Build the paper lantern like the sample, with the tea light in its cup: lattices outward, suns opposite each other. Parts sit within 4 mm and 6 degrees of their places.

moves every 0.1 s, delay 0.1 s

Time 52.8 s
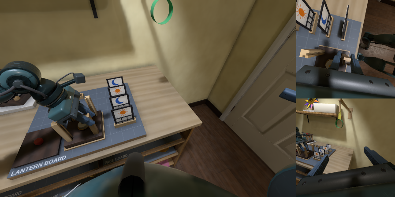C544 R577532299444506583577467554110e605594217 L448588311538592511532498405029e370552258

hold
L499486500
L500472501500500500497
L509467507
L521473515499500499500
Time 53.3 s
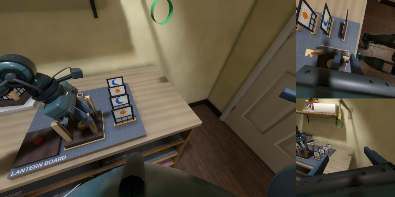C544 R577532299444506583577467554110e605594217 L448582311538592511532498405026e370550259

L531490522498500499500
L536508524497500499497
L535518522
L530519519499499499500
L521517512
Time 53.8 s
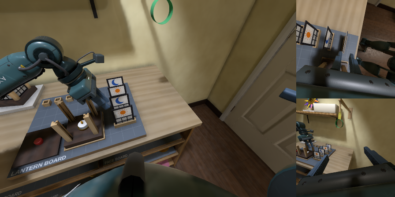C544 R577532299444506583577467554110e605594216 L463579321539592508531495405023e382552277

L512514506500500500500
L505508502
hold
hold
hold
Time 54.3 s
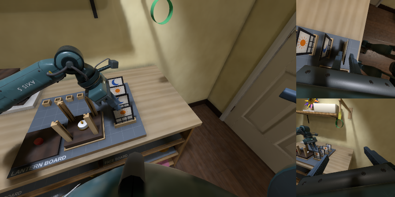C544 R577532299444506583577467554110e605594217 L470585324539592508532494405023e387555282

hold
L505510501499500499497
L510520502499500499494
L510522502
L507517501
L504510500
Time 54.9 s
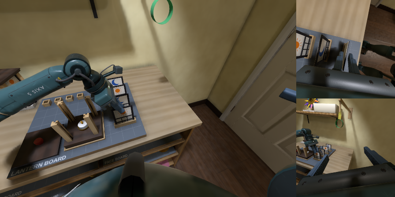C544 R577532299444506583577467554110e605594217 L473591325540591507532493405017e389559282

hold
hold
L500499500500500500484
hold
hold
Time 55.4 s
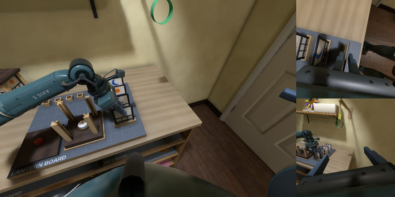C544 R577532299444506583577467554110e605594217 L474594325540591507532493405015e389560282

hold
hold
hold
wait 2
L500486501
L500470501
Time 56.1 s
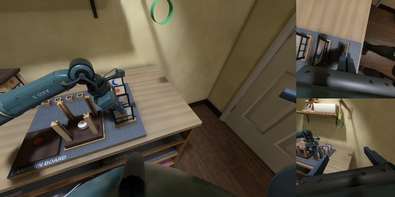C544 R577532299444506583577467554110e605594217 L474593325540591507532493405003e389560282

L500458501
L499453500
L497449499501500501500
L493448496
L482454490501500501500
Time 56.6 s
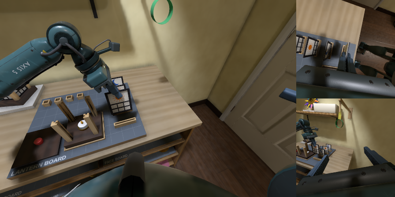C544 R577532299444506583577467554110e605594217 L473569325540592508532494405003e391550286

L470463485501500501500e479479483
L460476480502500500500e473487473
L455485477
L452490475500500501500
L453491476501500501500
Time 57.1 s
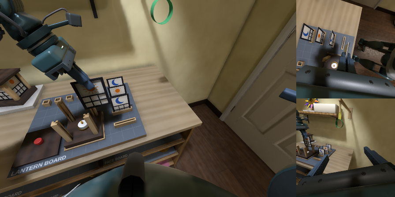C544 R577532299444506583577467554110e605594217 L454554316539591510532497405003e380541276

L457495478
L463501481
L476509488500500501500
L490514495
L498510500
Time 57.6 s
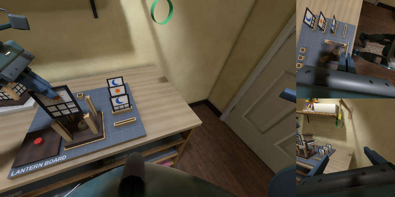C544 R577532299444506583577467554110e605594217 L436554306538592512532499405003e368542256

hold
hold
L500500500
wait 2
L500501500
L501503500
L501505500
L501506500
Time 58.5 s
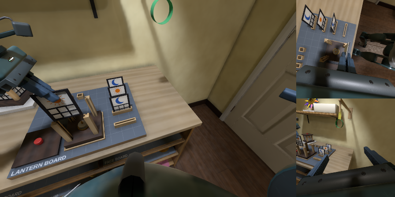C544 R577532299444506583577467554110e605594217 L435556306538592512532499405003e367542254

L500506500
L500506500
L500506500
L500505500
L500504500
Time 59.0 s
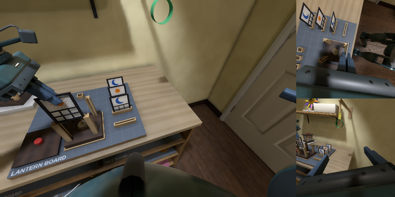C544 R577532299444506583577467554110e605594217 L436560306538592512532499405003e367543253

hold
hold
hold
L500512500
L500524500
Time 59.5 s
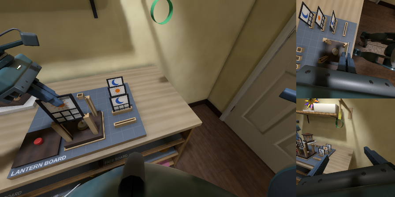C544 R577532299444506583577467554110e605594217 L436561306538592512532499405003e367544252

L500530500
L500531501
L500531501
L499530500
L500526500
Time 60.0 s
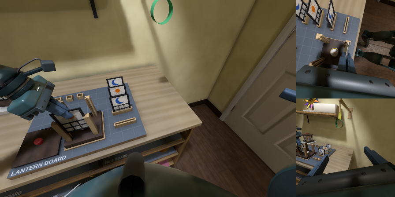C544 R577532299444506583577467554110e605594217 L436577306538592512532498405003e366547247

L500521500
L500515500
L500511500
L500505500
hold
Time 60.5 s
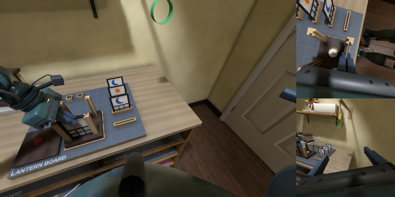C544 R577532299444506583577467554110e605594217 L436587306538592512532499405003e365549245

hold
L500500500500500500513
hold
hold
hold
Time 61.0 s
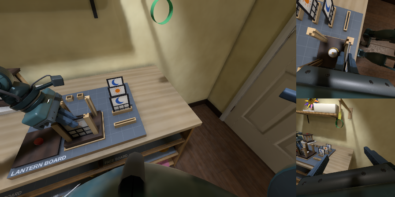C544 R577532299444506583577467554110e605594217 L436587306538592512532499405016e365549244

hold
hold
hold
L499485500
L498469501e500491505
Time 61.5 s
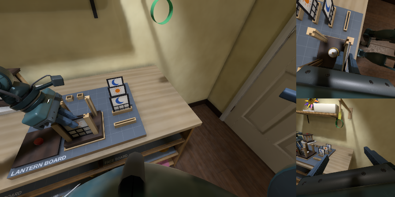C544 R577532299444506583577467554110e605594217 L436586306538592512532498405016e365549244

L502459506
L508459514500500500503
L518475526499500499500
L527494535
L530509539498500499500
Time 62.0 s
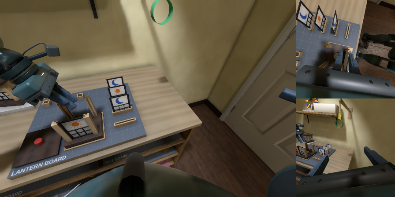C544 R577532299444506583577467554110e605594217 L441569315539591511532498405019e369547257

L530515540499500499500
L530519540499500499500
L530520538499500499503
L527519535499500499500
L524518530500500499500
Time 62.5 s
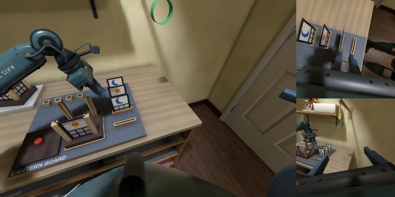C544 R577532299444506583577467554110e605594216 L457577335540591508532494405022e383552279

L517517520
L510516509
L504510503
L502503501500500499500
hold
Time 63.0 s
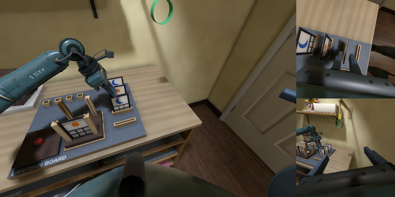C544 R577532299444506583577467554110e605594216 L463584342541591508532494405022e391556285

hold
hold
L505511501500500500497
L510522502
L511524502
L508518502
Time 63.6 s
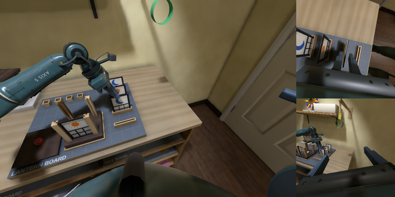C544 R577532299444506583577467554110e605594217 L466589342541591507531493405019e393558286

L505510501500500499500
hold
L500500500500499500497
L500500500500499500481
L500500500500500500500
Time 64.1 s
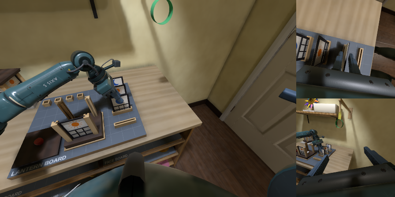C544 R577532299444506583577467554110e605594217 L468594343542590507532493405017e394560286

hold
hold
hold
hold
L500485501
L499471501500499500500
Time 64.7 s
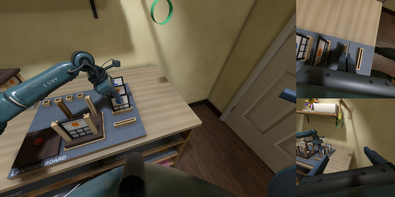C544 R577532299444506583577467554110e605594216 L468594343542591507532493406003e394560286

L498470500500493500500
L497476499500487500500
L493481496500483501500
L490483493501482501500
L489485491501481501500
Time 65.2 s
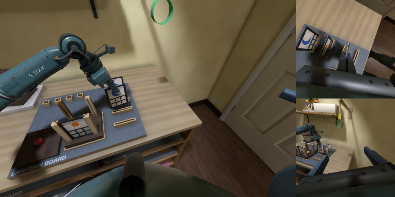C544 R577532299444506583577467554110e605594216 L466580342539591516550494414003e392554286

L489485491500481501500
L488485491500481501500e490488493
L488486491500481501500
L488485490500481500500
L488485490500481500500
